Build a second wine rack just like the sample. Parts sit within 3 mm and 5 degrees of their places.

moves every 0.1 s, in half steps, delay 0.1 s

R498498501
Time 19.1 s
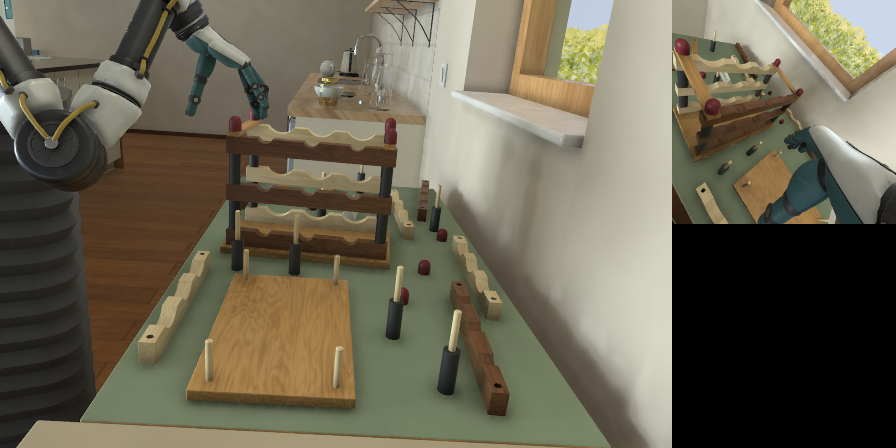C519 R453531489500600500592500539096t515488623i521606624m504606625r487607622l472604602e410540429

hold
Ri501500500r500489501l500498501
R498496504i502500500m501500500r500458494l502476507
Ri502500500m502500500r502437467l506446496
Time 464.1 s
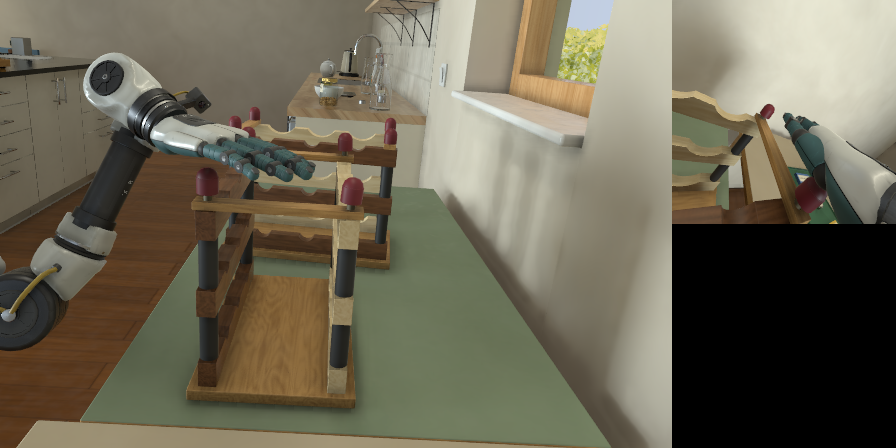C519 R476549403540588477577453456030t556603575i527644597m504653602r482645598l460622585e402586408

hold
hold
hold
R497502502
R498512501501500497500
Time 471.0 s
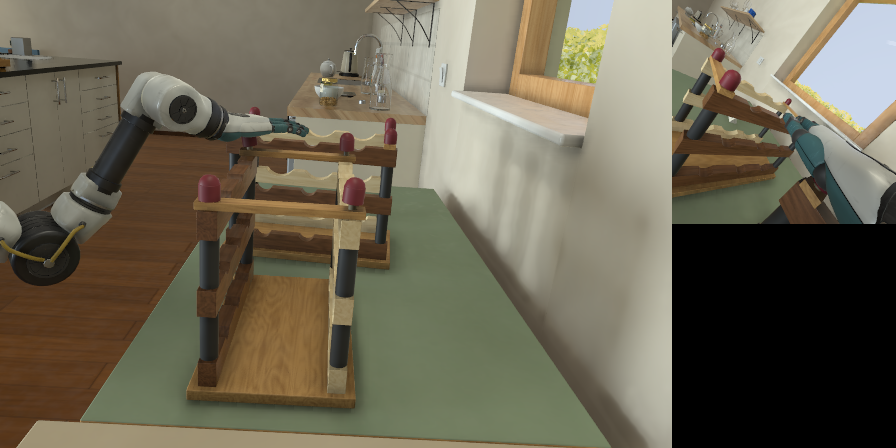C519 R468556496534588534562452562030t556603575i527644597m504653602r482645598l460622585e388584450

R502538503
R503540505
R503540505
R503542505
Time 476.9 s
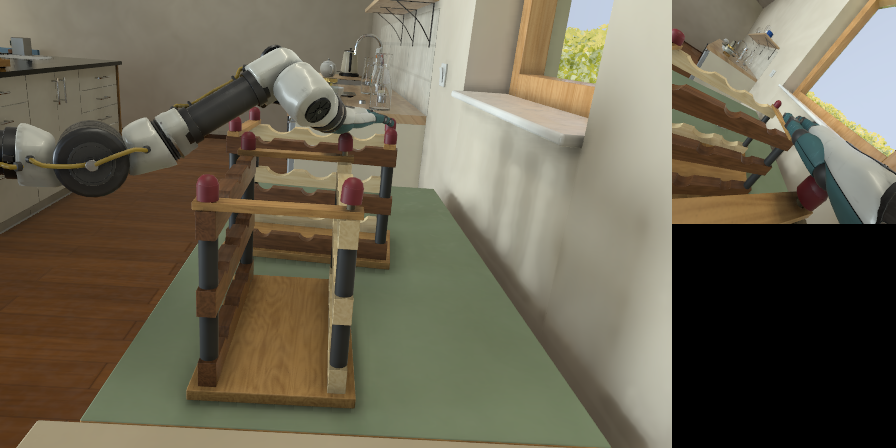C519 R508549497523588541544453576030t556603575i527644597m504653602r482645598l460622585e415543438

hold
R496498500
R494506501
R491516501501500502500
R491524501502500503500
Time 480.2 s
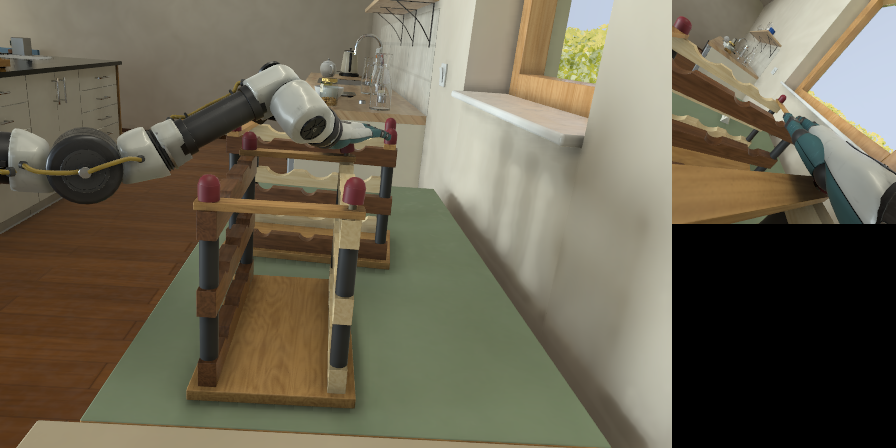C519 R507556497525588540544453577030t556603575i527644597m504653602r482645598l460622585e415546438

R492560502
R496560500
R499558498
R503558498
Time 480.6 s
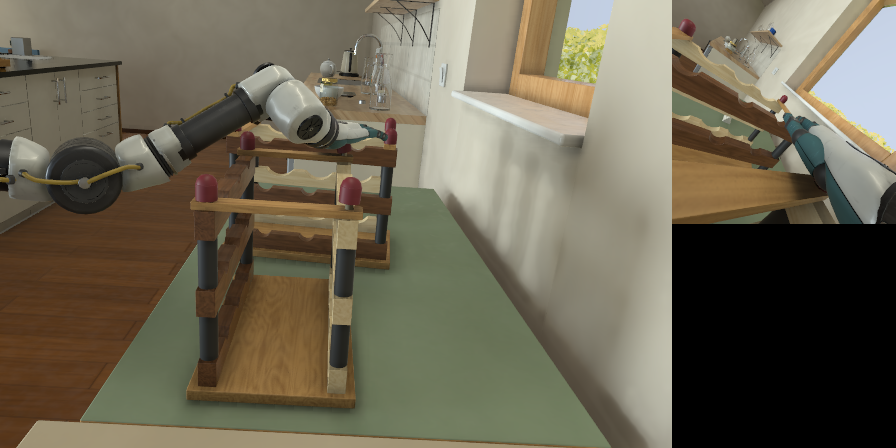C519 R506556496524588540543453577030t556603575i527644597m504653602r482645598l460622585e414550437

R508556498
R512556500
R514558503
R511556507
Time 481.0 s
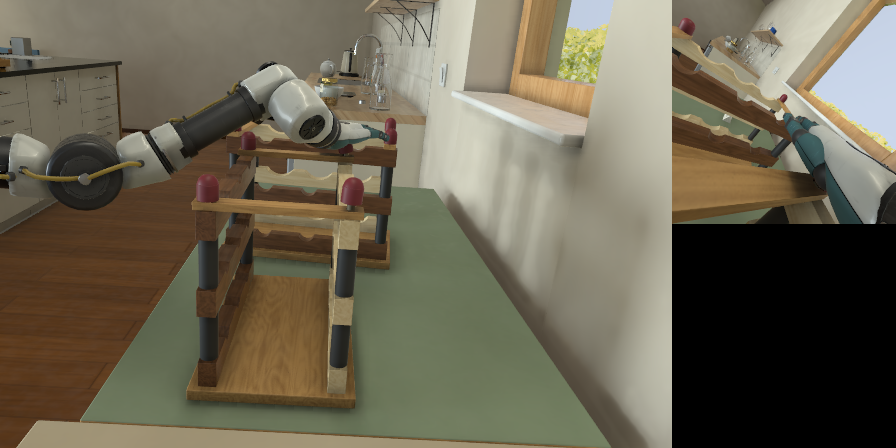C519 R507556496524589540543454577030t556603575i527644597m504653602r482645598l460622585e415548437

R509558511
R504558511
R498558508
R494560506
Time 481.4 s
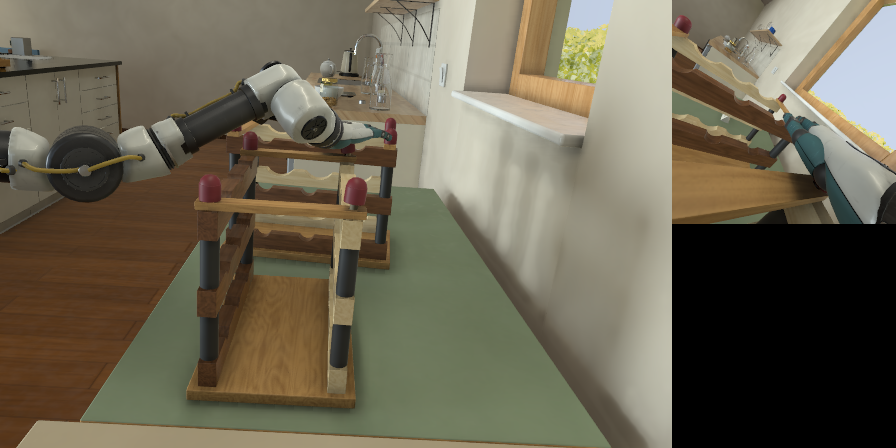C519 R508556496525588540544453577030t556603575i527644597m504653602r482645598l460622585e415545437

R496560505
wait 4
R503564505
R503566505
R503570505
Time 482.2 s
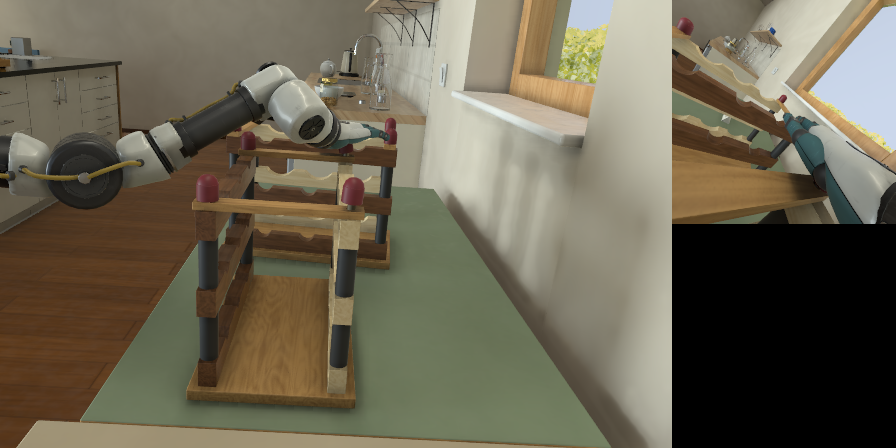C519 R507556496524588540544453577030t556603575i527644597m504653602r482645598l460622585e414548437

hold
hold
hold
hold
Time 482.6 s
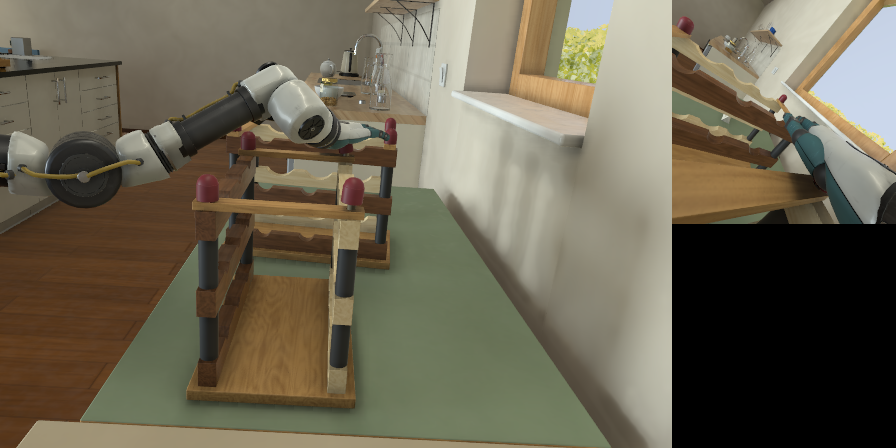C519 R507556496525588540543453577030t556603575i527644597m504653602r482645598l460622585e414548437

hold
R501570506
hold
hold
hold
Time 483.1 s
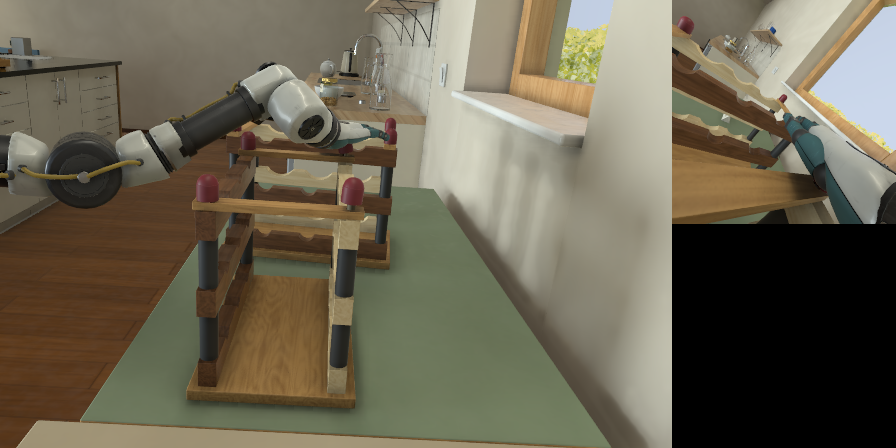C519 R507556496525588540544453577030t556603575i527644597m504653602r482645598l460622585e414548437

R505538504505498504500
R505508504501500502500
R506488506
R504470507507500500500
R501462506
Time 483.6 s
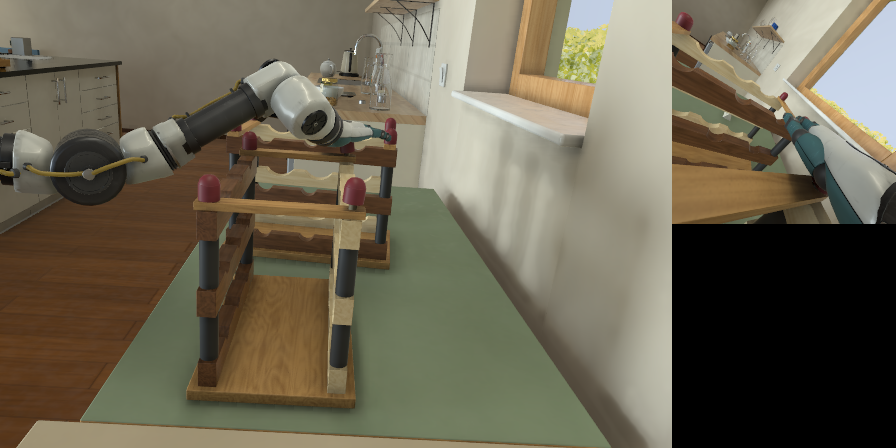C519 R508556496524590537544456578030t556603575i527644597m504653602r482645598l460622585e415546438

R495462503507498500500
R494478501
hold
hold
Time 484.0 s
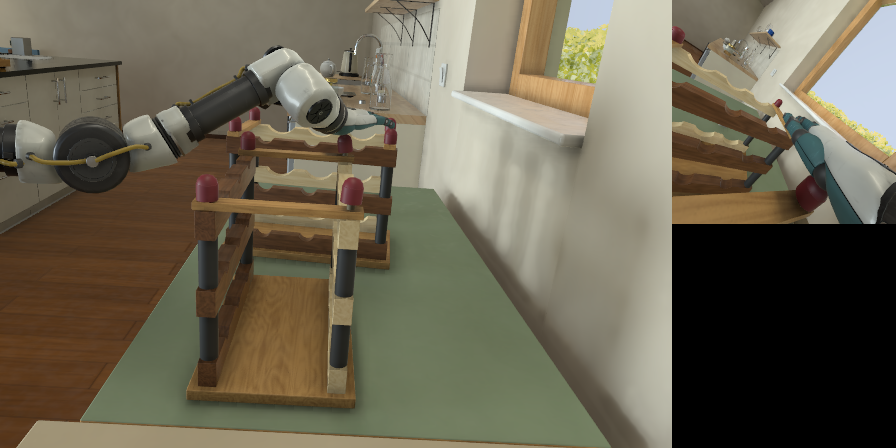C519 R509550497523588541544453577030t556603575i527644597m504653602r482645598l460622585e415541438

hold
hold
hold
R493504500
R491516501501500502500
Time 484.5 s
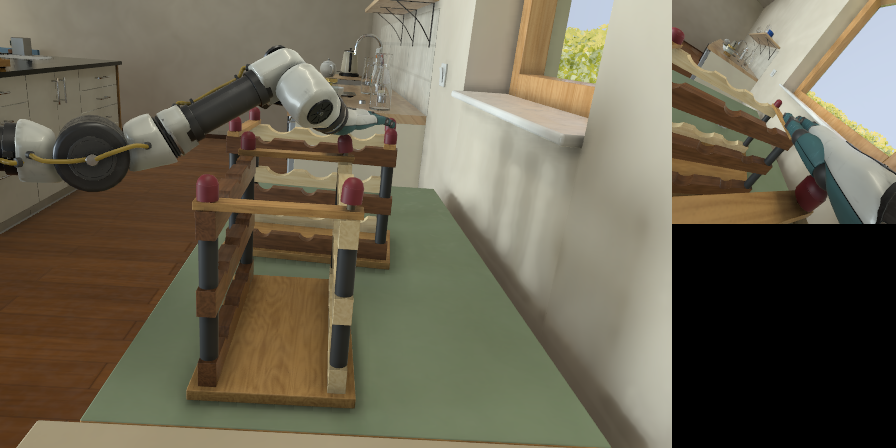C519 R509550497523588541544453577030t556603575i527644597m504653602r482645598l460622585e415541438

R488524500503500501500
R490528499503500501500
R493524500
R494520501501500502500
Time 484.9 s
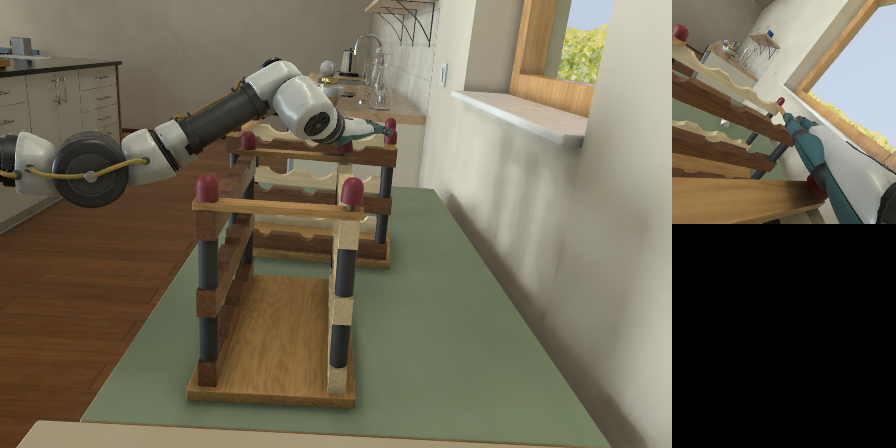C519 R508555497522588542544452576030t556603575i527644597m504653602r482645598l460622585e415546437

R494518501
R496522500
R498528501
R498532501
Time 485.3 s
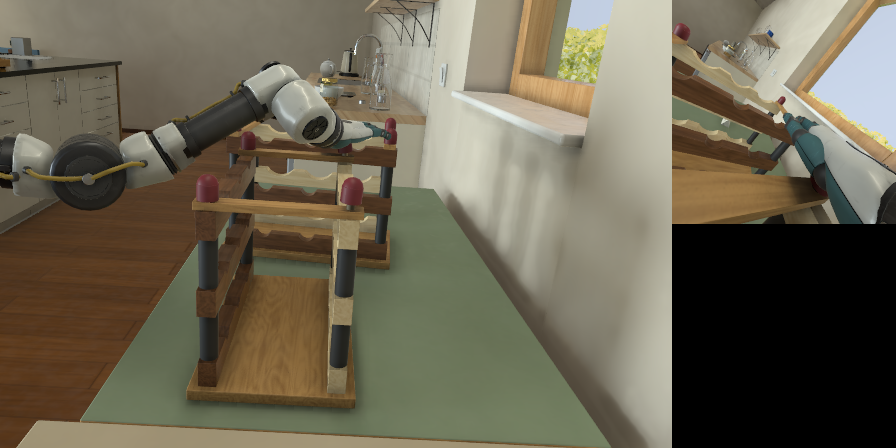C519 R507555497523588542544452576030t556603575i527644597m504653602r482645598l460622585e415548437

R499538503
R499544503
R499546503
R499550503
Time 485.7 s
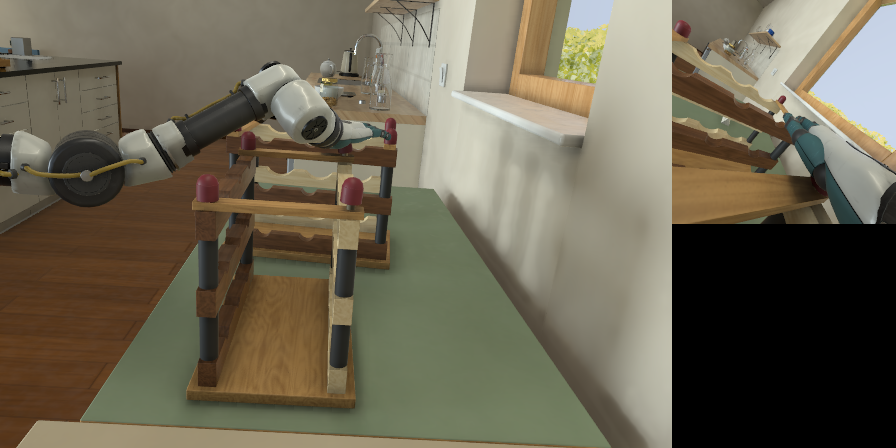C519 R507556497523588541544453576030t556603575i527644597m504653602r482645598l460622585e415547437

R499552503
R500552504
R500554504
hold
hold
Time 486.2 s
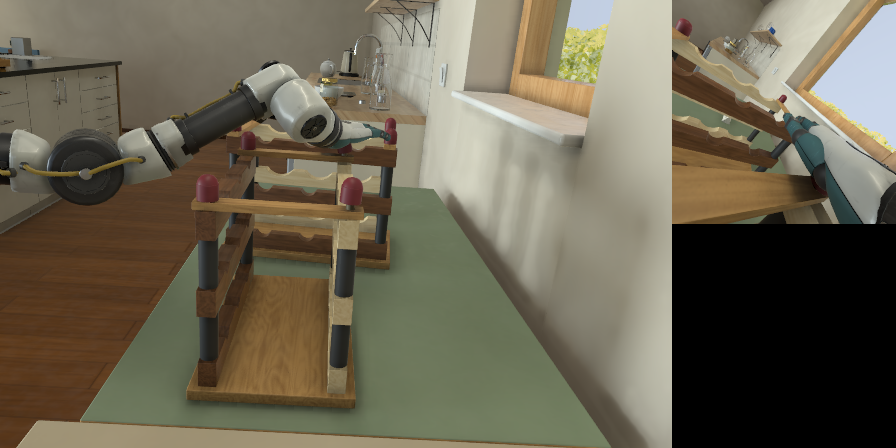C519 R507556497523589540544454577030t556603575i527644597m504653602r482645598l460622585e415546437

hold
R504556507
R510556508
R508556509
R503556512
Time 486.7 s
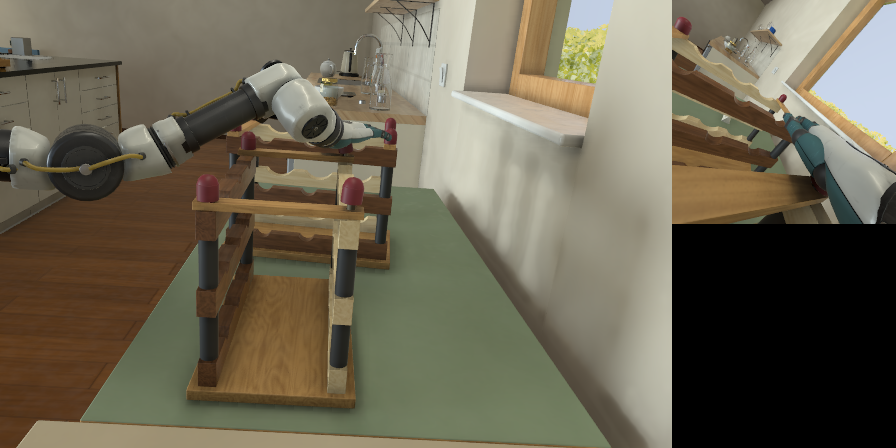C519 R508556497523589540544454577030t556603575i527644597m504653602r482645598l460622585e415545438

R495556512
R492556510
R491558508
R491558505
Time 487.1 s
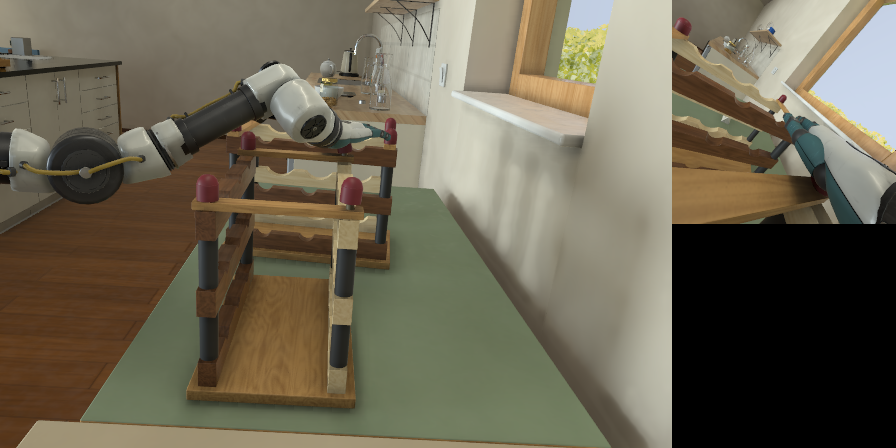C519 R507556497524588540544453577030t556603575i527644597m504653602r482645598l460622585e415546438

R496558500
R501558497
R505558497
R510558497
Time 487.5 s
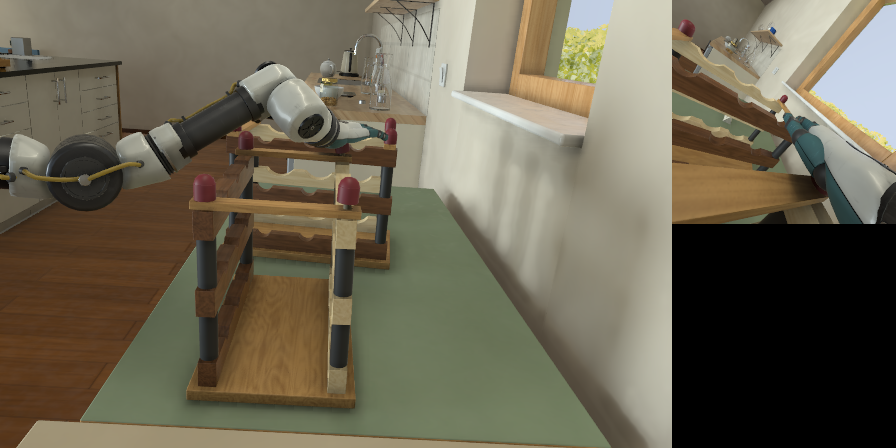C519 R506556496523589540544454577030t556603575i527644597m504653602r482645598l460622585e414549437

R512558500
R514558503
R511558510
R508558514
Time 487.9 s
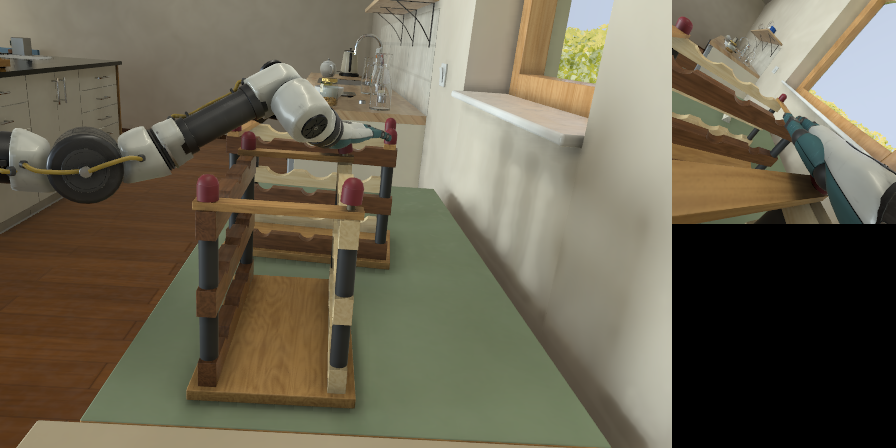C519 R508556496523589539544454577030t556603575i527644597m504653602r482645598l460622585e415546437

R503558512
R497558507
R493558504
hold
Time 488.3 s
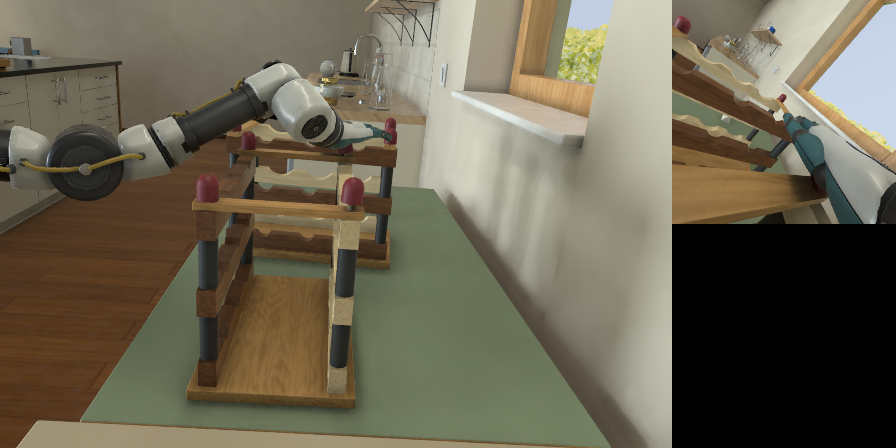C519 R508556497524589540544454577030t556603575i527644597m504653602r482645598l460622585e415545438

R500560504
hold
hold
hold
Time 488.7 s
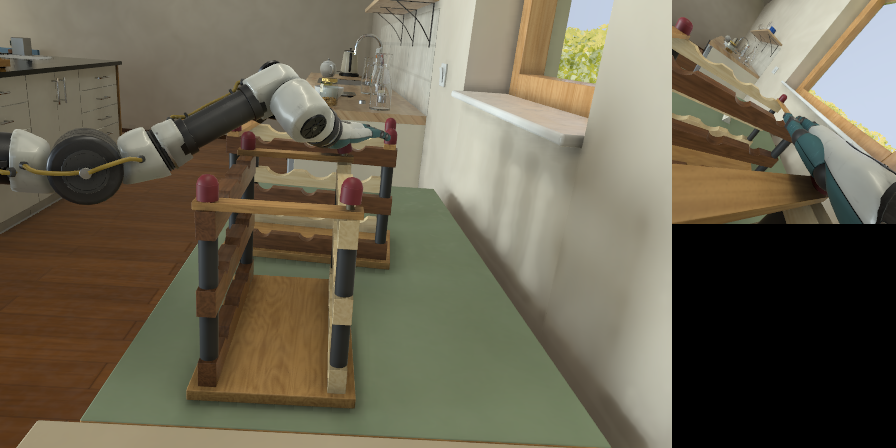C519 R507556496523589540544454577030t556603575i527644597m504653602r482645598l460622585e415546437

R501562506
R501564506
R501568506
hold
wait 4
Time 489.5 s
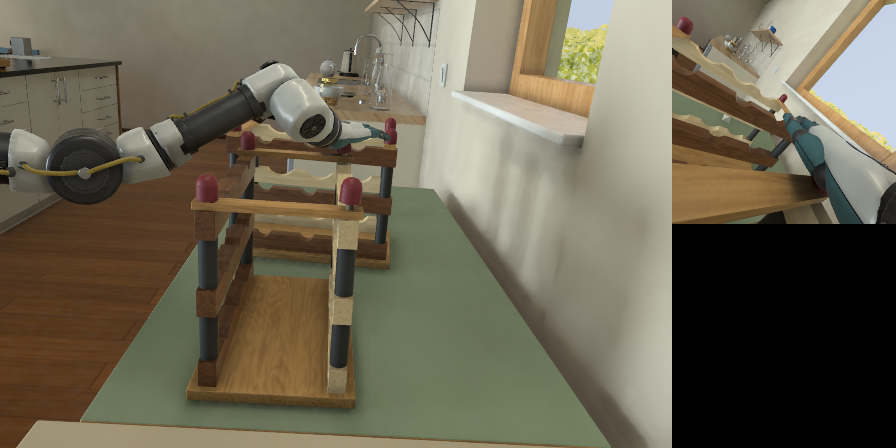C519 R507556496524589539544454577030t556603575i527644597m504653602r482645598l460622585e415546438

hold
R503538505505500501500
R505508504502500499500
R506486506
R504470507
R499462505508500498500
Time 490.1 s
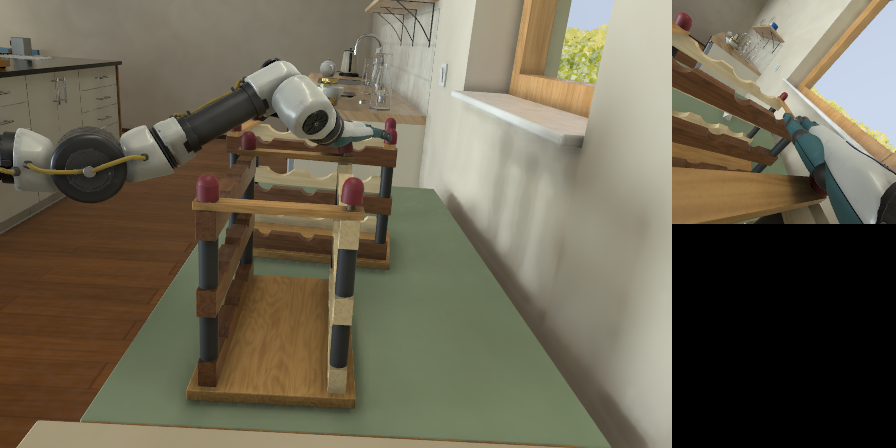C519 R508556496523590537544456578030t556603575i527644597m504653602r482645598l460622585e415545438

R494462501
R493478500
R496494500
hold
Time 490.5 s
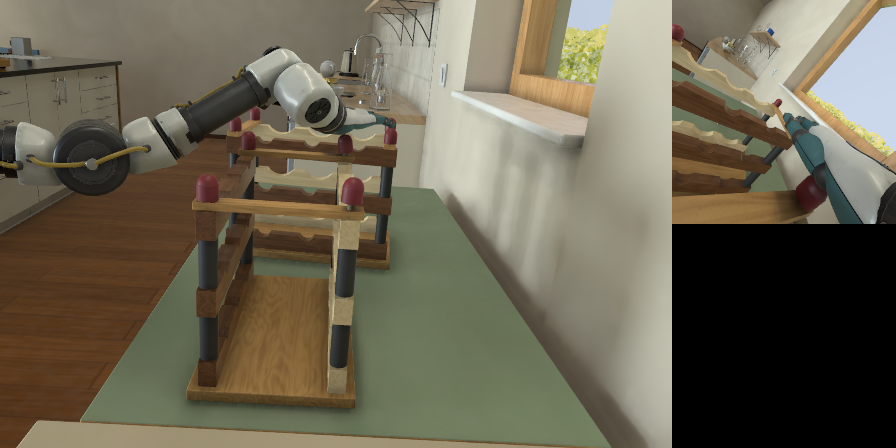C519 R509550497524588540544453577030t556603575i527644597m504653602r482645598l460622585e415542438

hold
R496498500502500499500
hold
hold
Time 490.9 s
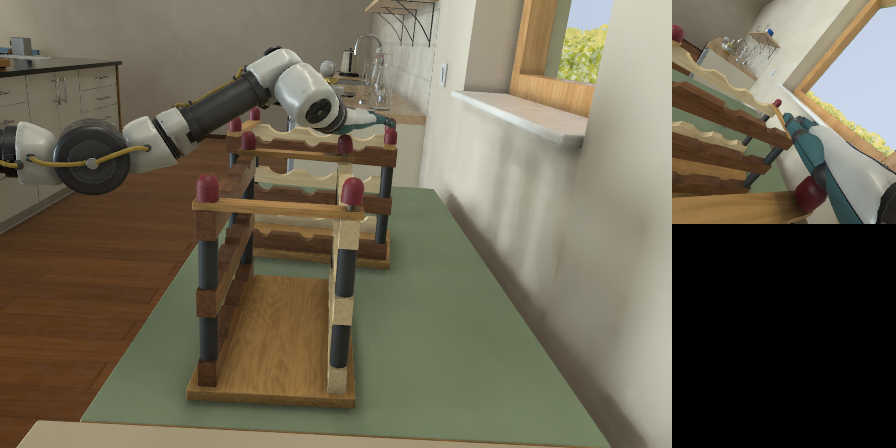C519 R509550497524588541544453576030t556603575i527644597m504653602r482645598l460622585e415542438

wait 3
R496500500
hold
R496500500
hold
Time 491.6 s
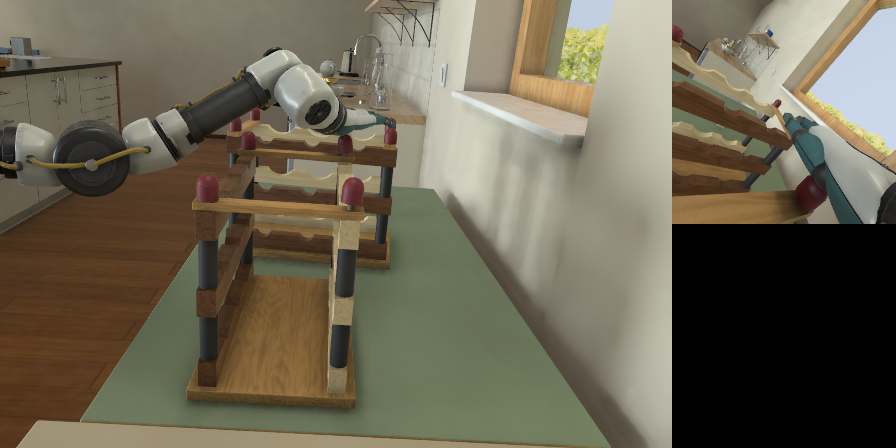C519 R509550497524588541544452576030t556603575i527644597m504653602r482645598l460622585e415543438

hold
R493504500
R490514499502498503500
R488524500
R490526499502498503500
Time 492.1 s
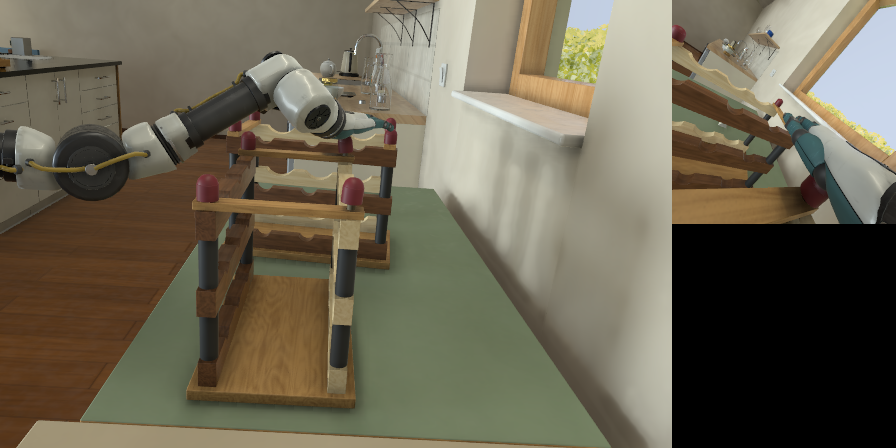C519 R508552497523588542544452576030t556603575i527644597m504653602r482645598l460622585e415544438

R491524501
R495518499
R496518500
R497522499
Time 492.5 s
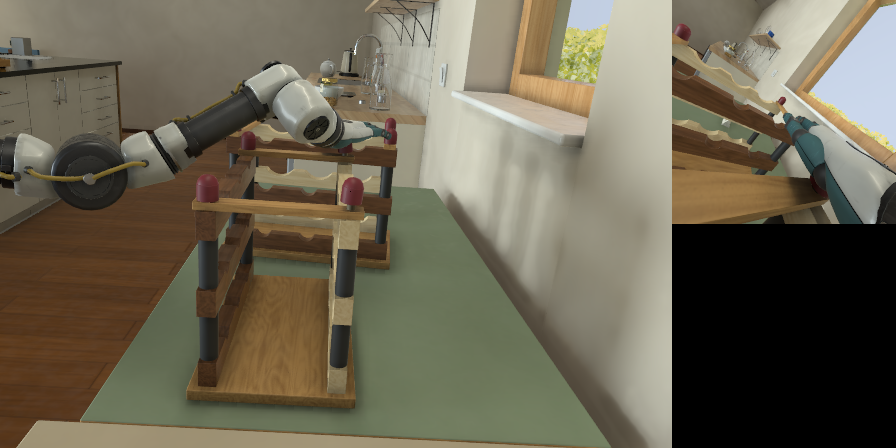C519 R507555497522588542544452576030t556603575i527644597m504653602r482645598l460622585e415547437

R498528501
R498532501
R499538503
R499542503502500503500
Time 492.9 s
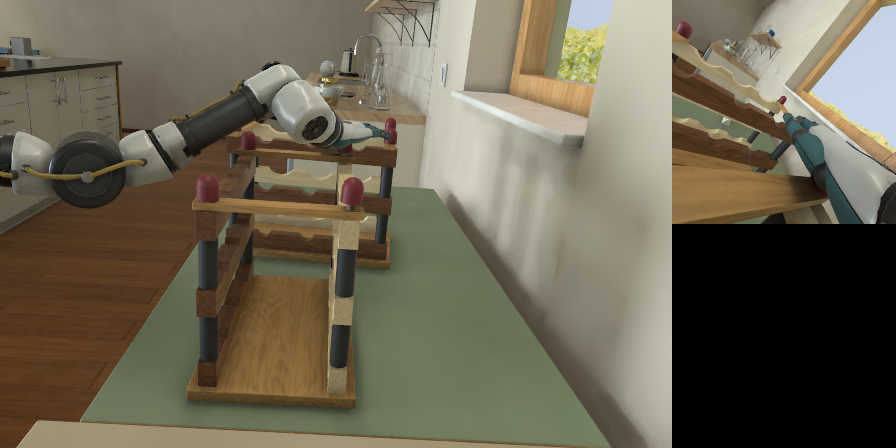C519 R507556497523588542543453577030t556603575i527644597m504653602r482645598l460622585e415547437

R499546503
R499548503
R499550503
R500552504
R502554503
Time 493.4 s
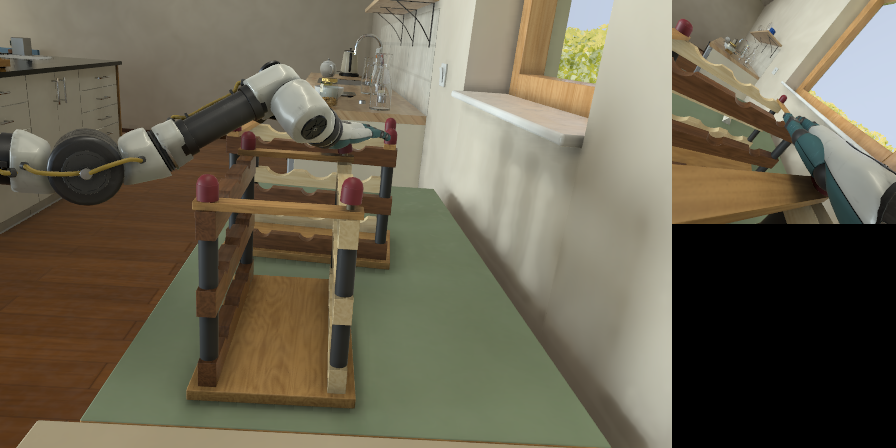C519 R507556497523589540544453577030t556603575i527644597m504653602r482645598l460622585e415546437

hold
hold
hold
R504554507
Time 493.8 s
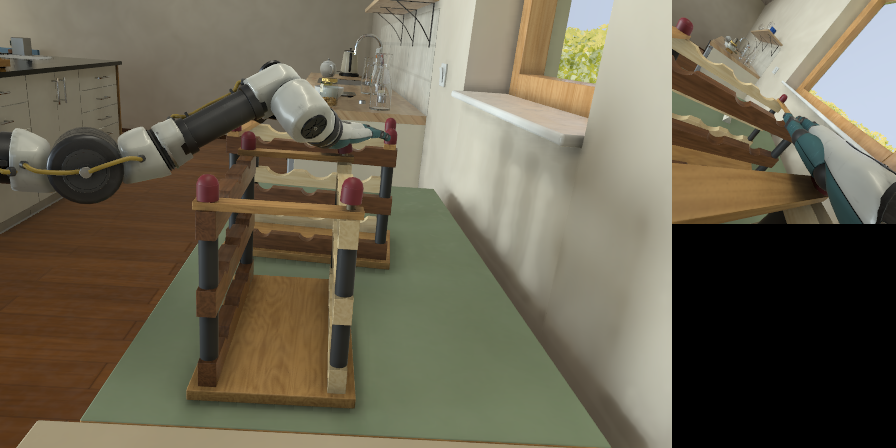C519 R507556497523589540544454577030t556603575i527644597m504653602r482645598l460622585e415546437

R507554508
R506556510
R503556512
R495556512
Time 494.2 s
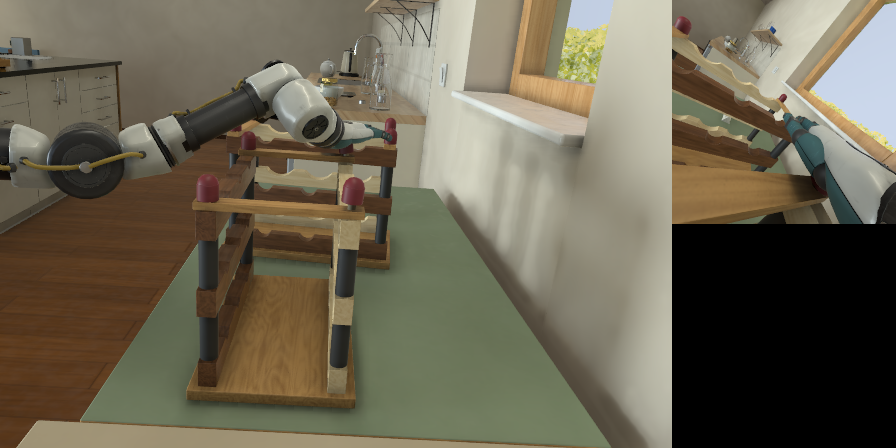C519 R508556497523589540544454577030t556603575i527644597m504653602r482645598l460622585e415544438

R493556511
R491558508
R492558502
R495558499
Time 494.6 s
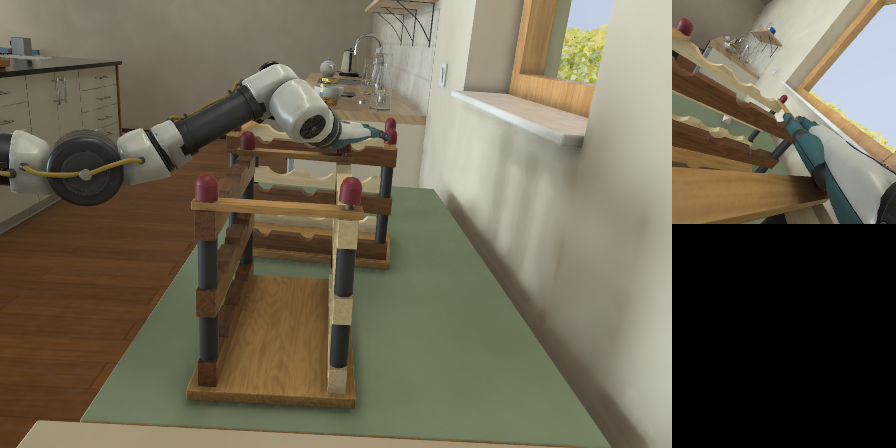C519 R507556497523589540544454577030t556603575i527644597m504653602r482645598l460622585e414547438

R501558497
R507558496
R511556498
R512556500
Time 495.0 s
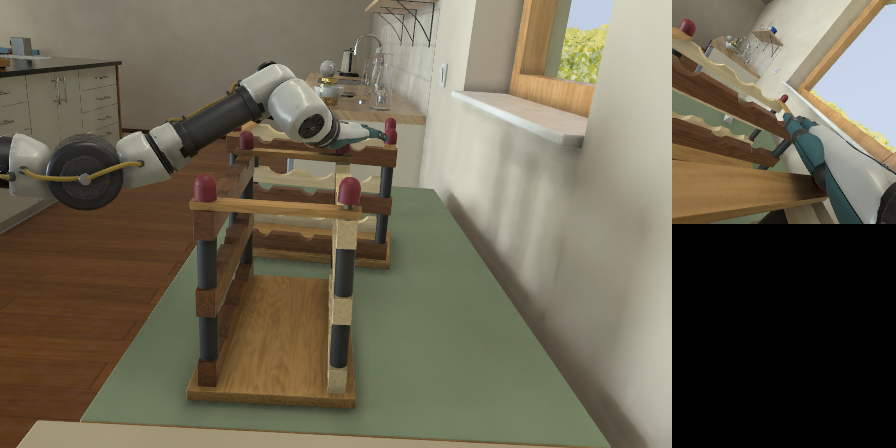C519 R506556496523589539544454577030t556603575i527644597m504653602r482645598l460622585e414548437

R512558505
R511558507
R509556511
R504556511
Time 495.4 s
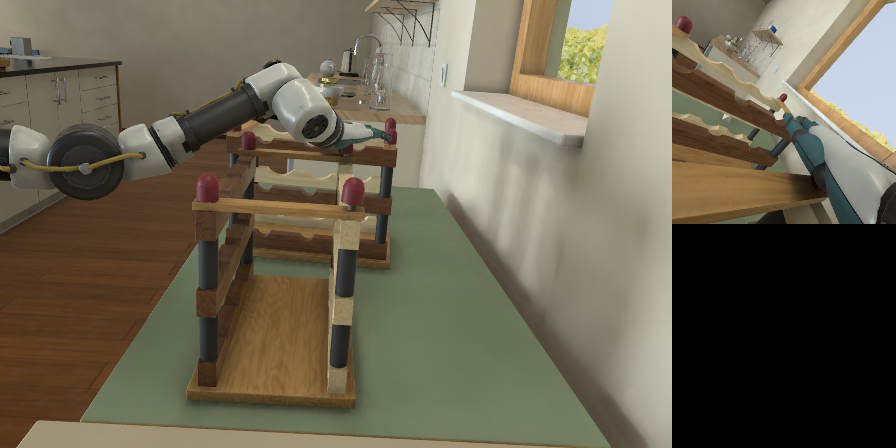C519 R508556496523589539544454577030t556603575i527644597m504653602r482645598l460622585e415545437

R497558507
hold
R496558505
hold
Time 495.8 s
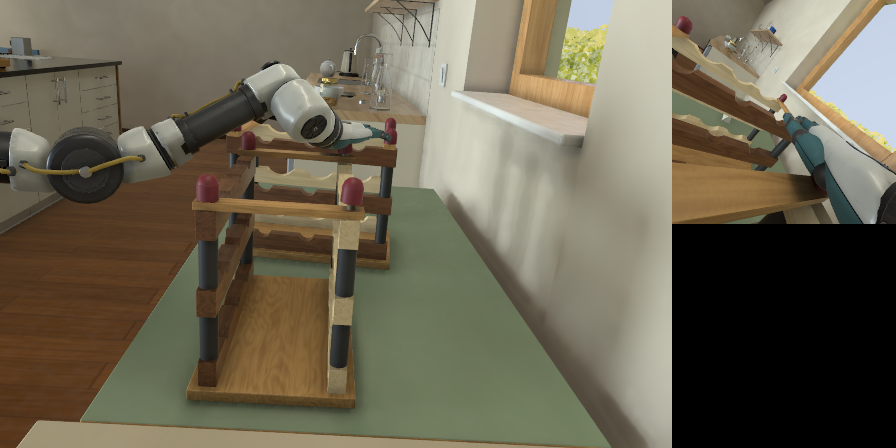C519 R507556497524589540544454577030t556603575i527644597m504653602r482645598l460622585e415546438

hold
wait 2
R503562505
R503566505
R503568505
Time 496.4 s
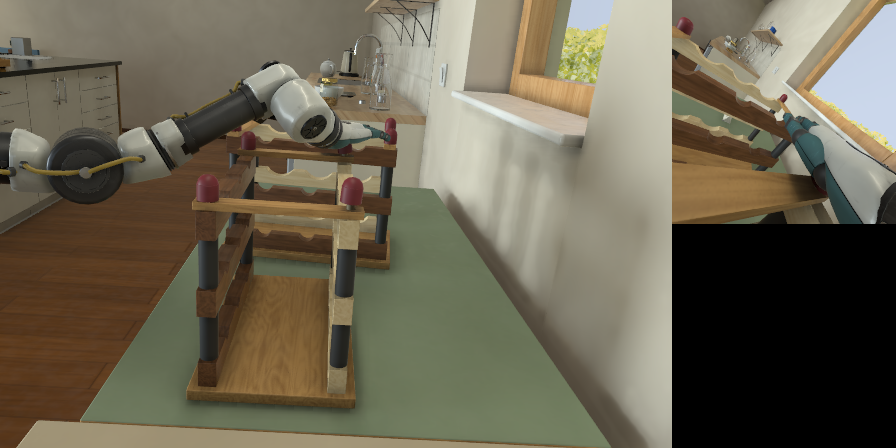C519 R507556497523589540544454577030t556603575i527644597m504653602r482645598l460622585e415546438

R501570506
hold
hold
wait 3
R504568507
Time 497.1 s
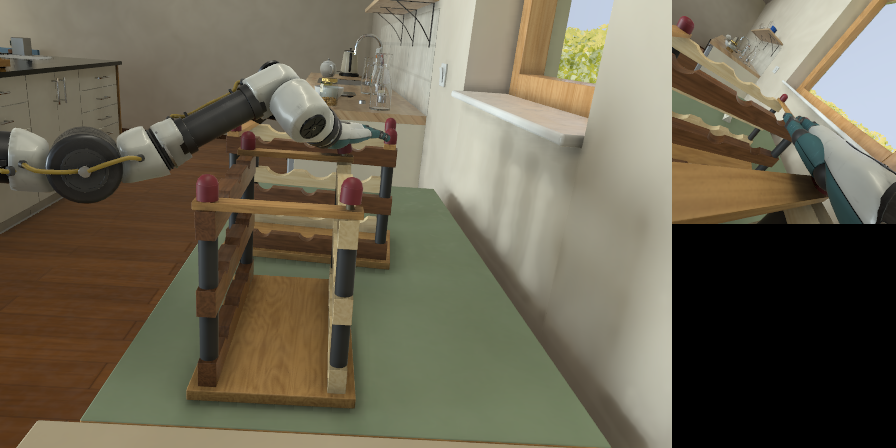C519 R507556496524589539544454577030t556603575i527644597m504653602r482645598l460622585e415546438

R504566507
R506564506
R507562508
hold
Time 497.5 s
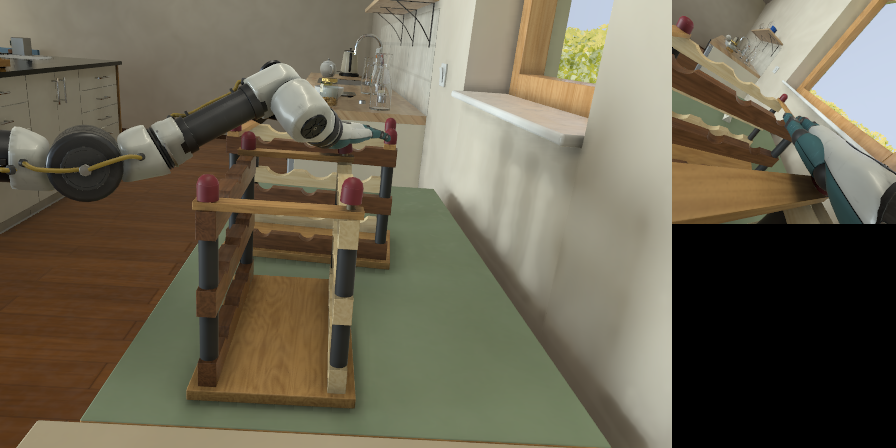C519 R507556496523589539544454577030t556603575i527644597m504653602r482645598l460622585e415545438

R505560509
hold
R505560509
R507560508
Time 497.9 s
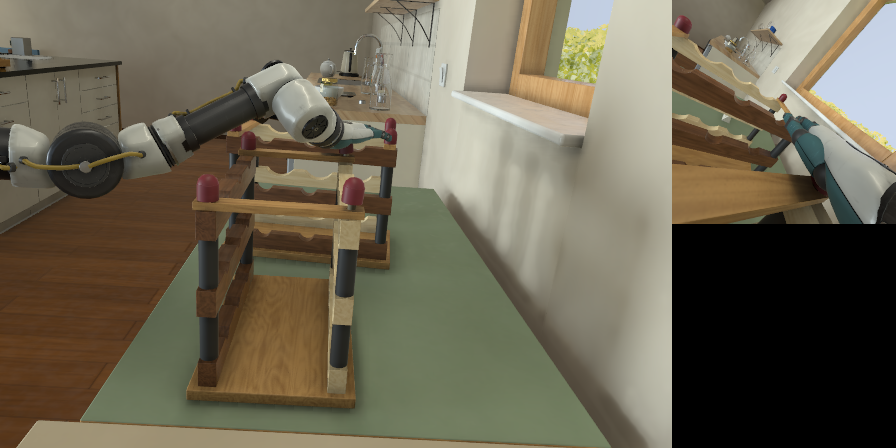C519 R508556497524589540544454577030t556603575i527644597m504653602r482645598l460622585e415544438

hold
R506560506
hold
R504560507
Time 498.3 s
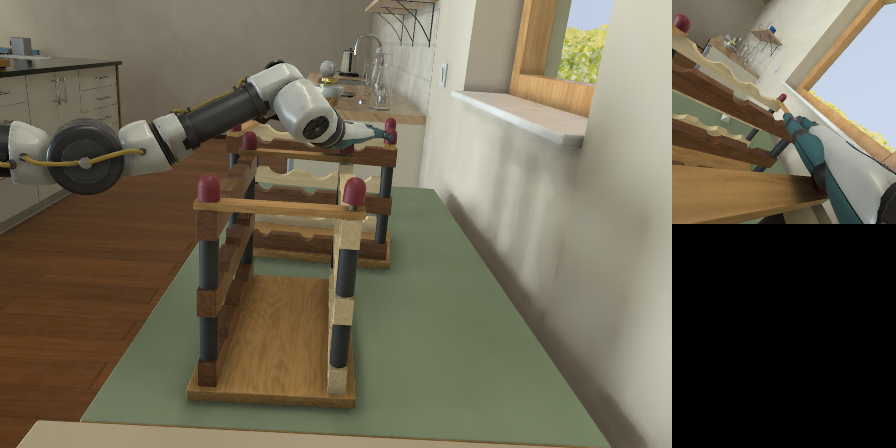C519 R509556497524589540544454577030t556603575i527644597m504653602r482645598l460622585e415543438

R504562507
hold
hold
hold
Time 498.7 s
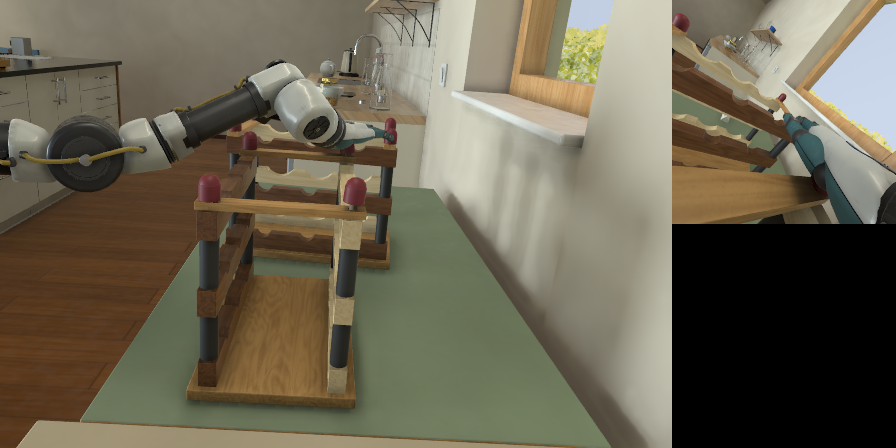C519 R509556497524589539544454577030t556603575i527644597m504653602r482645598l460622585e415542438

R503560505
hold
hold
hold
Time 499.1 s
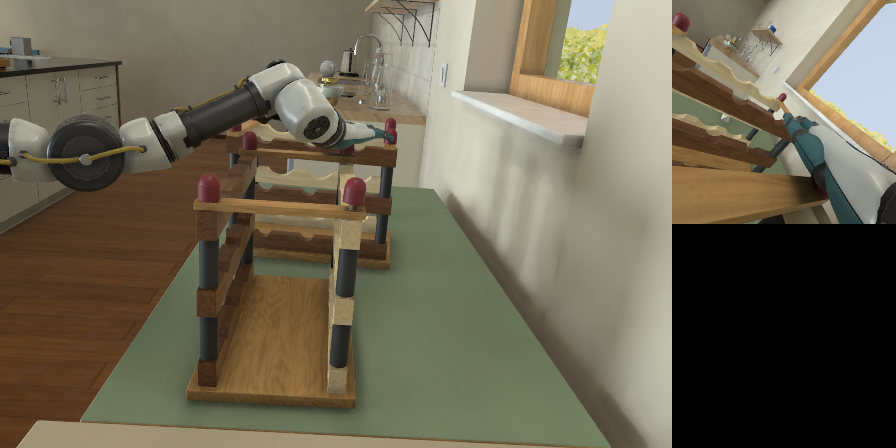C519 R509556497524589539544454577030t556603575i527644597m504653602r482645598l460622585e415542438

R504558507
R504560507
R504560507
R506560506
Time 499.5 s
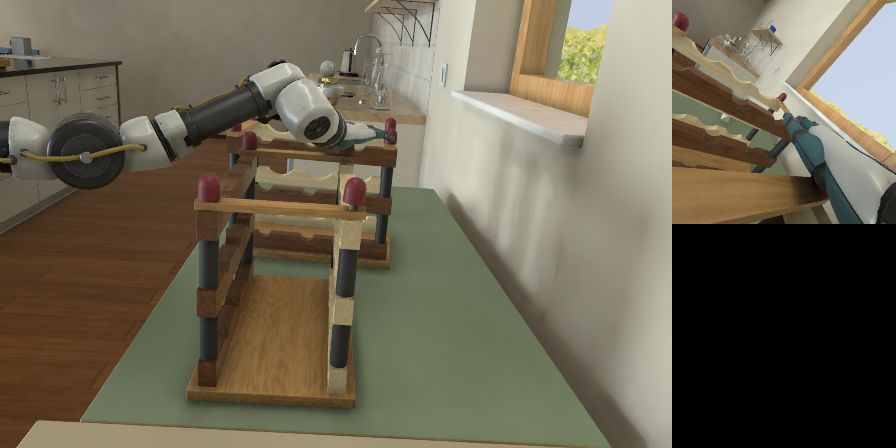C519 R509557497524589539544454577030t556603575i527644597m504653602r482645598l460622585e415541438

hold
R506550506
R503552505
R503554505
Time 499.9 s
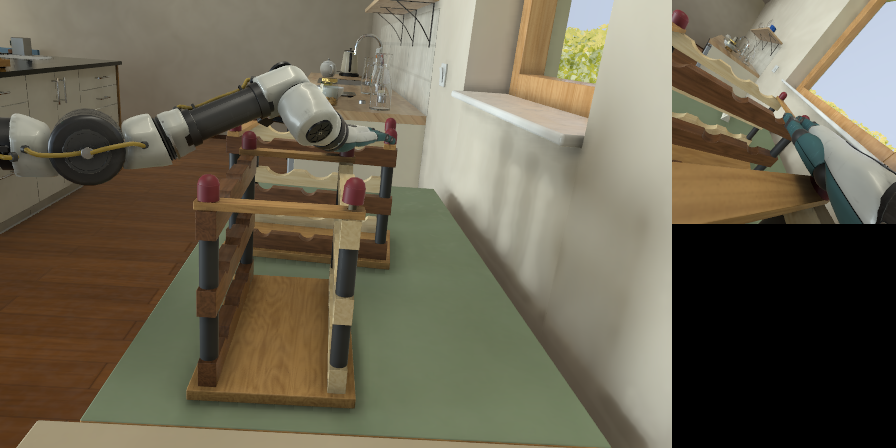C519 R510558498523589539544454577030t556603575i527644597m504653602r482645598l460622585e415539438

R503556505
R505558504
hold
hold
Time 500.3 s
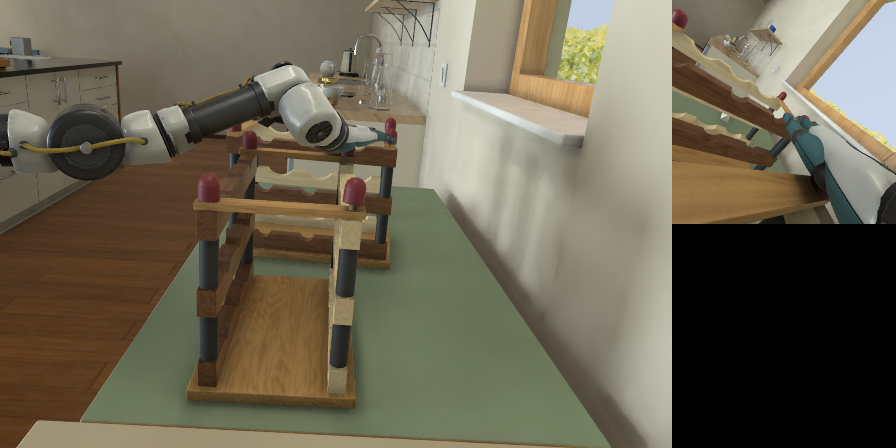C519 R510558498524589540544454577030t556603575i527644597m504653602r482645598l460622585e415538438

hold
R503560505
hold
hold
hold
